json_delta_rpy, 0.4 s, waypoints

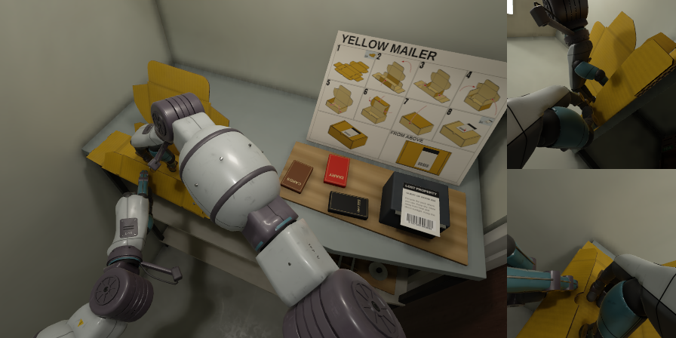R 741 144 885, 10 -1 -100, 33 94 3, 40, tips 20 28 154, 30 88 154, 6 89 154. L 623 171 857, 61 42 -68, -70 -12 -70, 0, tips 44 -95 117, 38 -135 150, 7 -50 80. Base. Camera 337 -177 1463, 58 9 -81, 14 -99 -1

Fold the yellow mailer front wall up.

{"right": {"position": {"x": -0.8, "y": -1.9, "z": -11.1}, "rotation": {"roll": 0.8, "pitch": 0.2, "yaw": -0.3}, "grip": 0.37, "thumb": {"thumb_x": 5.5, "thumb_y": -4.9, "thumb_z": 0.0}, "index": {"index_x": 0.0, "index_y": 0.3, "index_z": 0.4}, "middle": {"middle_x": 0.0, "middle_y": -0.1, "middle_z": 0.4}}, "left": {"position": {"x": 10.5, "y": -3.9, "z": -12.1}, "rotation": {"roll": -0.1, "pitch": 0.5, "yaw": -0.3}, "thumb": {"thumb_x": 0.0, "thumb_y": 0.0, "thumb_z": -0.1}, "index": {"index_x": 4.9, "index_y": -6.6, "index_z": -2.8}, "middle": {"middle_x": 0.0, "middle_y": 0.1, "middle_z": 0.0}}, "base": {"forward": -0.1, "left": -0.1, "turn_left": 0.0}}
